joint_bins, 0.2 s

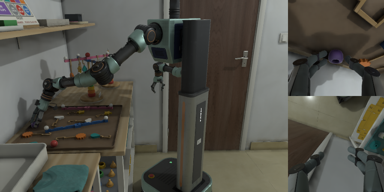R joints 4 10 92 3 -89 -67, 468 -324 765, 11 -12 -99, 40 91 -7, 59, tips 0 -39 146, 12 37 147, -12 38 146. L joints 7 55 57 31 -60 -32, 416 778 847, 13 49 -86, -97 25 0, 45, tips 0 32 146, 12 -31 147, -12 -30 147. Torso joints 756. Base. Camera -827 1149 1390, 67 -67 -33, -71 -70 -2

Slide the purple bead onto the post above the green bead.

128 128 128 128 128 128 122 128 128 128 128 128 128 128 128 128 128 128 128 128 128 128 55 128 119 128 128 138 128 128 137 128 128 128 128 128
